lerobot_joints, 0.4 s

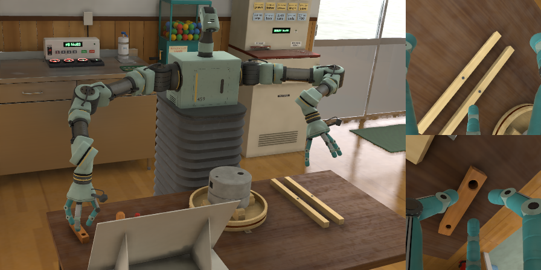R joints 83 70 -109 64 -106 70 -122, 468 -632 57, 9 -10 -99, 14 -98 11, 44, tips 0 -30 147, 26 15 147, -26 15 146. L joints 98 65 -108 129 -156 90 31, 503 336 200, 56 15 -82, 81 -29 50, 142, tips 0 82 146, 71 -41 147, -71 -41 147. Torso joints 366. Base. Camera 1941 -907 958, -84 40 -36, 41 91 7
{"right_j1.pos": 83.2, "right_j2.pos": 69.6, "right_j3.pos": -109.3, "right_j4.pos": 64.5, "right_j5.pos": -105.7, "right_j6.pos": 70.5, "right_j7.pos": -121.9, "right_grip.pos": 31, "right_thumb_x.pos": 0.0, "right_thumb_y.pos": -30.2, "right_thumb_z.pos": 146.5, "right_index_x.pos": 26.0, "right_index_y.pos": 15.3, "right_index_z.pos": 146.8, "right_middle_x.pos": -26.1, "right_middle_y.pos": 15.3, "right_middle_z.pos": 146.2, "left_j1.pos": 97.8, "left_j2.pos": 64.6, "left_j3.pos": -107.5, "left_j4.pos": 129.0, "left_j5.pos": -156.5, "left_j6.pos": 89.8, "left_j7.pos": 31.2, "left_grip.pos": 100, "left_thumb_x.pos": 0.0, "left_thumb_y.pos": 82.1, "left_thumb_z.pos": 146.5, "left_index_x.pos": 71.1, "left_index_y.pos": -41.0, "left_index_z.pos": 146.5, "left_middle_x.pos": -71.2, "left_middle_y.pos": -41.1, "left_middle_z.pos": 146.9, "t1.pos": 366.4, "forward.pos": 0.0, "left.pos": 0.0, "turn_left.pos": 0.0}

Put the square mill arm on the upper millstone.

{"right_j1.pos": 79.6, "right_j2.pos": 67.1, "right_j3.pos": -111.1, "right_j4.pos": 60.8, "right_j5.pos": -101.1, "right_j6.pos": 65.0, "right_j7.pos": -121.1, "right_grip.pos": 30, "right_thumb_x.pos": 0.0, "right_thumb_y.pos": -28.2, "right_thumb_z.pos": 146.5, "right_index_x.pos": 24.0, "right_index_y.pos": 13.8, "right_index_z.pos": 146.8, "right_middle_x.pos": -24.8, "right_middle_y.pos": 14.3, "right_middle_z.pos": 146.3, "left_j1.pos": 97.7, "left_j2.pos": 64.6, "left_j3.pos": -107.6, "left_j4.pos": 129.0, "left_j5.pos": -156.5, "left_j6.pos": 89.7, "left_j7.pos": 31.3, "left_grip.pos": 100, "left_thumb_x.pos": 0.0, "left_thumb_y.pos": 81.1, "left_thumb_z.pos": 146.8, "left_index_x.pos": 71.1, "left_index_y.pos": -41.0, "left_index_z.pos": 146.5, "left_middle_x.pos": -71.4, "left_middle_y.pos": -40.5, "left_middle_z.pos": 146.8, "t1.pos": 366.9, "forward.pos": 0.0, "left.pos": -0.2, "turn_left.pos": 0.0}
